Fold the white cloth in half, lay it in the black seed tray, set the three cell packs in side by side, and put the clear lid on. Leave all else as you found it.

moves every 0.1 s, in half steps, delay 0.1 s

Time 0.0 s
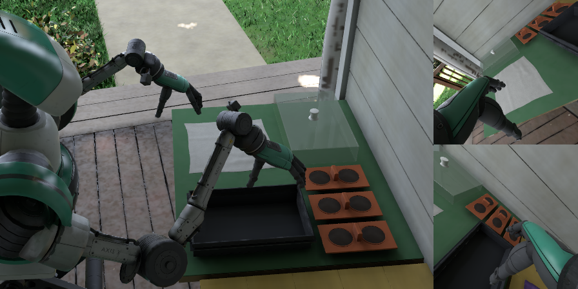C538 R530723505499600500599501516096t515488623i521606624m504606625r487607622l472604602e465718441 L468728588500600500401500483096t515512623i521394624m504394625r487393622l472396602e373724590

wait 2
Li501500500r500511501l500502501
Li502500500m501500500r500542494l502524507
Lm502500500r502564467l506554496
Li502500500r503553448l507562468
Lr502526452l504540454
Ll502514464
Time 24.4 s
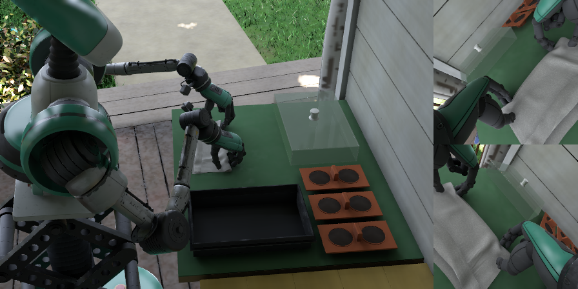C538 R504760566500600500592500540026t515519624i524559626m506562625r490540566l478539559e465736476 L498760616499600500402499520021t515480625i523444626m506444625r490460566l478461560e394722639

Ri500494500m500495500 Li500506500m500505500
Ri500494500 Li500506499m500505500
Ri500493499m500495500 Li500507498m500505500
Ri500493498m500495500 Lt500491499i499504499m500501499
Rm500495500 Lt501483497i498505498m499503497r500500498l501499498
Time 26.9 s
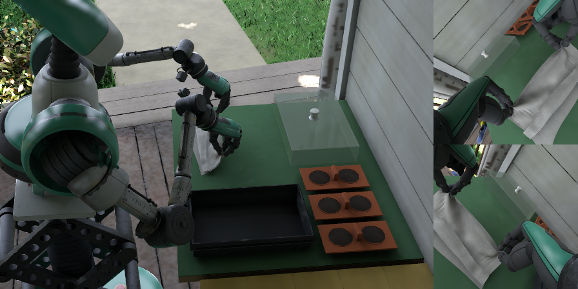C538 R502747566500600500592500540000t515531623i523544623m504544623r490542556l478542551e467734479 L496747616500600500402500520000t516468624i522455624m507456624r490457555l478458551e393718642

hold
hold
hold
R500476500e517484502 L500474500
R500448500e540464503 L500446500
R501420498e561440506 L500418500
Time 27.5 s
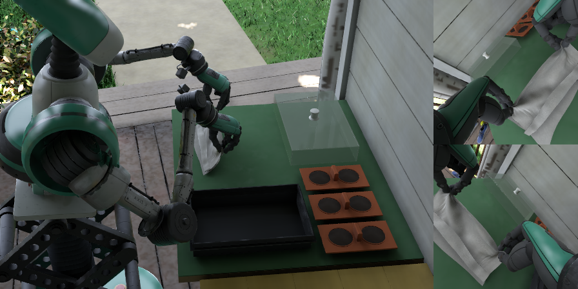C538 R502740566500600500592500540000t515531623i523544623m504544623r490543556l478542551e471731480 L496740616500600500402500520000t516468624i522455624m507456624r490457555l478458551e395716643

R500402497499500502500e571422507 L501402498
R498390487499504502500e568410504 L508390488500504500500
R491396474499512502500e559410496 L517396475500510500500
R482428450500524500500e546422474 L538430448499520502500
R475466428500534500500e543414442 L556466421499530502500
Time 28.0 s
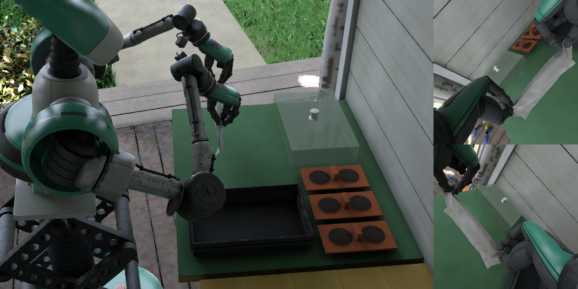C538 R500716560501600500595500531000t515531623i523544623m504544623r490543556l478542551e488709478 L500717610500600500404500528000t516468624i522455624m507456624r490457555l478458551e410710645

R475488419500540503500e540394426 L564484405500534500500
R476496421500542503500e528386432 L564492399501534498500
R477500426499540502500e515394444 L561496400501534498500
R477498432497540503500m501495497e506404457 L556496400498532499500
R479500439497540503500e501418466 L553498397498532499500
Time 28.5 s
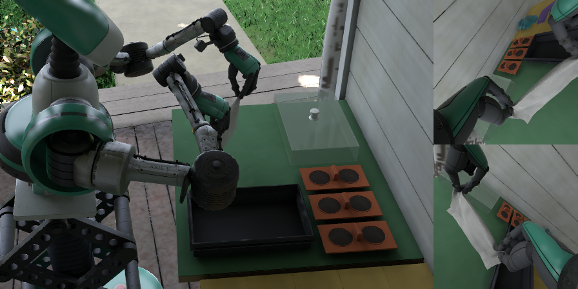C538 R493714538500600500600500490000t515531623i523544623m504544623r490543556l478542551e494681462 L519714581499600500420499559000t516468624i522455624m507456624r490457555l478458551e438711632

R483500443499538502500e495426472 L551498396500530497500
R487500448499536502500e493438478 L548498393500530497500
R488498450500536503500e489444479 L545498393498530499500
R491496455499536502500e490452481 L542496391497530497500
R493498457499536502500e488456487 L538498390497530497500
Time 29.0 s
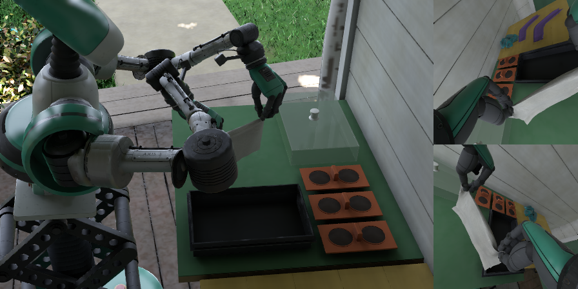C538 R490714526500600500592500461000t515531623i523544623m504544623r490543556l478542551e492664456 L530714554499600501438499578000t516468624i522454624m507456624r490457555l478458551e457707613

R497500458499538502500e488462487 L535498390498530499500
R501498459499538502500e488466487 L532498390498528499500
R504496461500536500500e488474484 L528498392498526499500
R505498464500532500500e488478484 L525500402498524499500
R504498477499522502500e491480492 L519498424497520497500e517464441
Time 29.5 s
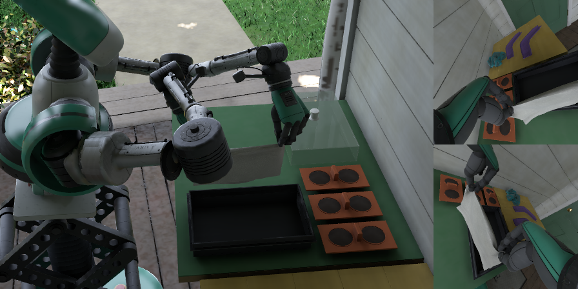C538 R491713515500600500574500432000t515531623i523544623m504544623r490543556l478542551e489656451 L539713525499600501461499592000t517468624i522454624m507456624r490457555l478458551e469698591

R502498489499512502500e494484498 L512498450497512497500e512466465
Re497490500 L505498476498506499500e505480486
hold
hold
hold
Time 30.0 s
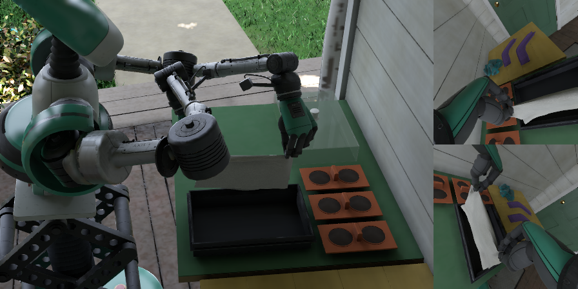C538 R491713514499600500570500428000t515531623i523544623m504544623r490543556l478542551e488654451 L540713518500600501467499594000t517468624i522454624m507456624r490457555l478458551e470693586

hold
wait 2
R500500500
R499506502 L500506503
R498524506e502492513 L499524504e497508513
R496546510e502482525 L498546509e493516523
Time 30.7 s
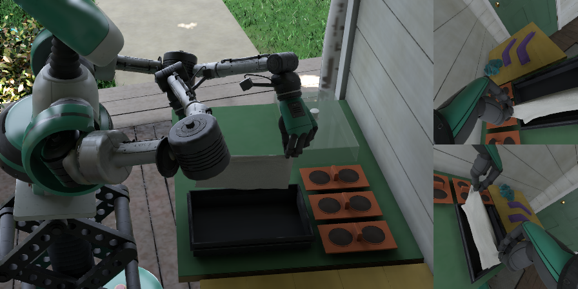C538 R491714514499600500570500428000t516531623i523544623m504544623r490543556l478542551e488653452 L540714519500600500467500594000t517468624i522454624m507456624r490457555l478458551e470694587

R498566514i497495498e503476540 L498568514497500500500e489530525
R498578511498500499500e503478548 L498580511
R498576499495500496500e508498542 L498578499494500498500
R499566480492500493500t501513496e512518526 L499568480491500492500
R499556465490500494500e511524512 L499558465488500489500
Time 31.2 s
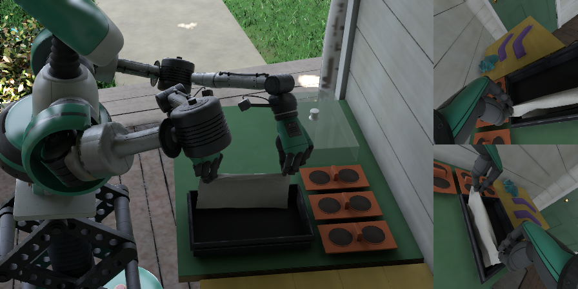C538 R491733515501600497570497428000t516531623i522545624m504544623r490543556l478542551e490651462 L540733520501600497466503594000t517468624i522454624m507456624r490457555l478458551e466704591

R500550455487500494500e509522505 L500552455484500488500
R501546450485500492500e506516508 L501546450482500487500
R501546450485500490500 L501546453482500487500
R501544453487500491500 L501544453484498488500
R501540456487502491500e510534501 L501542456485498490500e488524487
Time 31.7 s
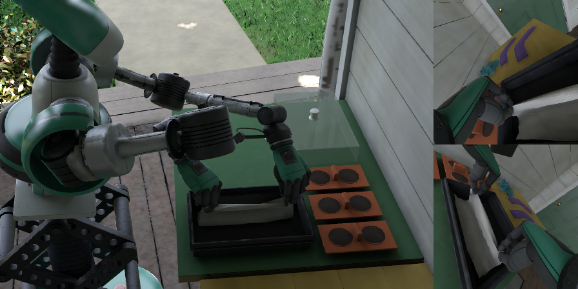C538 R491747502509598484569482430000t516532623i522545624m504544623r490543556l478542551e492657463 L541747507512598483467521592000t517467624i522454624m507456624r490457555l478458551e462714586

R502534462488502492500e508534499 L500536460488498489500e494510492
R502528467491500495500 L502530467489498491500e498504493
R500522473493500496500 L501522472492500493500e501498493
R498518477494500498500 L499518480494500495500e502498494
L501508490e501498498
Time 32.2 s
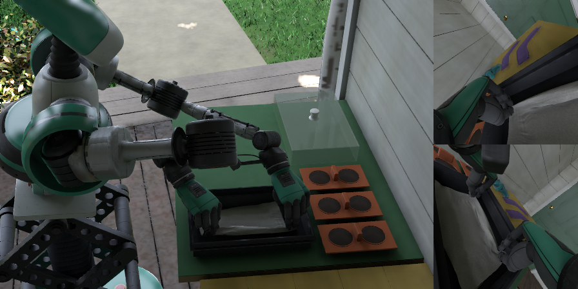C538 R492755493514596476567473431000t516532623i522545624m504544623r490543556l478542551e493663463 L541755497520594474469531590000t517467624i522454624m507456624r490457555l478458551e461715584

R500502497
hold
hold
hold
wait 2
Rt501510498i500499500m501500499r500499502l500499501 Lt499489496i500502499m499499499r500501502l500501501
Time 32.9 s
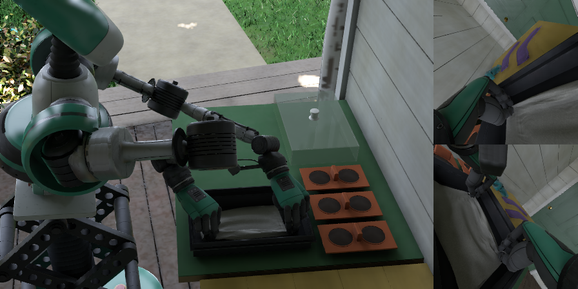C538 R492756492514596475567472431000t516532623i522545624m504544623r490543556l478542551e493663463 L542756496521594473469533589000t517467624i522454624m507456624r490457555l478458551e461715584

Rt500502500i502513503m502513502r501496504l501499503 Lt499498499i502490502m500488501r500501504l501502505
Rt499496501i502519502m501520502r500498508l501497506 Lt498505501i502482502m500481502r500503507
Rt499493501i501519501m501521501r500499505l501498505 Lt498508501i502480501m500479502r500502505l501502507
Ri500514500r500500503 Lt499508501i500486500r500501503
Ri500506500m500506501r500500502l500500502 Lr500500502
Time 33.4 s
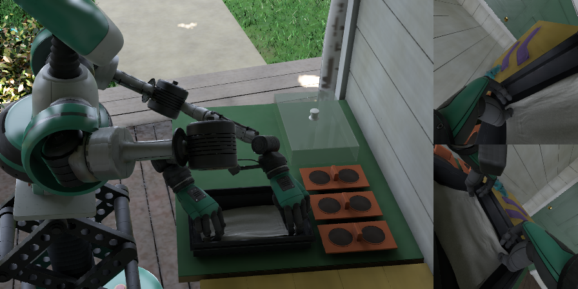C538 R492756492514596475567472431023t515528624i524565626m506566625r490540563l479539556e493663463 L542756496521594473469533589022t515472624i525435625m506435625r490460562l479461558e461715584

Rm500501501r500500502l500500502 Li499498500m500498500r500500502
R502496501r500500502 L498496499502500501500
R509478502506500502500r500500502l500500502 L499480502505500504500r500500502e512480505
R517456505510500506500 L500458503511500509500r500500502e525454508
R526436507513500509500 L501436508516502512500e533430508
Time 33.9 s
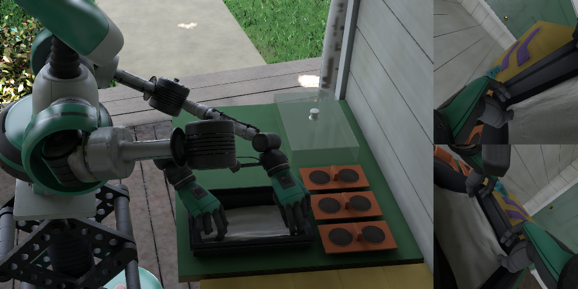C538 R494751493512597479568476430026t515526624i524567626m506567626r490540566l478539559e491659459 L542752497518596476468528590026t515473624i524433625m506433625r490460565l479461559e464710585

R535424512518498510500 L498422514519502514500
R548428521516492509500 L491424540518496513500
R556442530510486506500 L482436566514492512500
R546464530506486502500 L475448595511490509500
R528482519502492501500 L471458613506486508500
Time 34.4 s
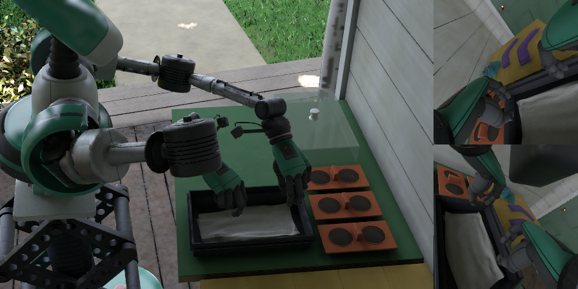C538 R506735499506599491574490434026t515526624i524567626m506567626r490540566l478539559e484650446 L538734511508599491462512592026t515473624i524433625m506433625r490460566l479461559e467698597

R518492510500494500500 L468464618503486505500
R518492510501494498500e498492506 L468464616503486505500e463486600
R540488524503488500500e499488510 L467464614505486507500
R568482544502478501500 L468462616505486507500
R589484556502472501500 L470462617503486505500
